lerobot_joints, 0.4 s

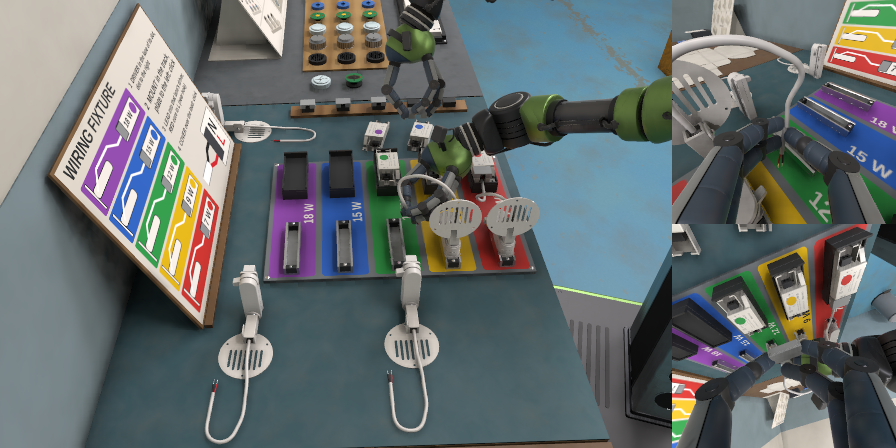R joints -19 8 82 -154 54 19, 504 57 150, -24 57 -79, -97 -15 20, 15, tips 0 -18 145, 12 24 146, -12 3 140. L joints -29 -7 70 98 48 27, 462 247 76, 33 85 -41, 90 -42 -13, 0, tips 0 8 145, 12 -7 147, -12 -8 147. Torso joints 802. Base. Camera 331 999 764, 24 -68 -69, -95 -31 -3
{"right_j1.pos": -19.0, "right_j2.pos": 8.1, "right_j3.pos": 81.7, "right_j4.pos": -153.7, "right_j5.pos": 54.0, "right_j6.pos": 18.5, "right_grip.pos": 12, "right_thumb_x.pos": 0.0, "right_thumb_y.pos": -18.0, "right_thumb_z.pos": 145.0, "right_index_x.pos": 11.5, "right_index_y.pos": 24.5, "right_index_z.pos": 146.3, "right_middle_x.pos": -11.5, "right_middle_y.pos": 3.0, "right_middle_z.pos": 140.4, "left_j1.pos": -28.9, "left_j2.pos": -7.2, "left_j3.pos": 70.0, "left_j4.pos": 98.0, "left_j5.pos": 48.3, "left_j6.pos": 26.8, "left_grip.pos": 0, "left_thumb_x.pos": 0.0, "left_thumb_y.pos": 8.2, "left_thumb_z.pos": 145.2, "left_index_x.pos": 11.5, "left_index_y.pos": -7.4, "left_index_z.pos": 147.2, "left_middle_x.pos": -11.5, "left_middle_y.pos": -7.8, "left_middle_z.pos": 146.8, "t1.pos": 802.4, "forward.pos": 0.0, "left.pos": 0.0, "turn_left.pos": 0.0}

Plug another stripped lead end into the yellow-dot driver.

{"right_j1.pos": -19.1, "right_j2.pos": 8.0, "right_j3.pos": 81.8, "right_j4.pos": -153.7, "right_j5.pos": 53.9, "right_j6.pos": 18.6, "right_grip.pos": 0, "right_thumb_x.pos": 0.0, "right_thumb_y.pos": 0.0, "right_thumb_z.pos": 138.0, "right_index_x.pos": 11.5, "right_index_y.pos": -3.6, "right_index_z.pos": 135.3, "right_middle_x.pos": -11.5, "right_middle_y.pos": 3.3, "right_middle_z.pos": 140.4, "left_j1.pos": -29.6, "left_j2.pos": -11.1, "left_j3.pos": 83.6, "left_j4.pos": 109.4, "left_j5.pos": 50.0, "left_j6.pos": 44.6, "left_grip.pos": 0, "left_thumb_x.pos": 0.0, "left_thumb_y.pos": -16.6, "left_thumb_z.pos": 131.0, "left_index_x.pos": 11.5, "left_index_y.pos": 13.3, "left_index_z.pos": 136.7, "left_middle_x.pos": -11.5, "left_middle_y.pos": 11.5, "left_middle_z.pos": 137.4, "t1.pos": 802.4, "forward.pos": 0.1, "left.pos": 0.0, "turn_left.pos": 0.0}
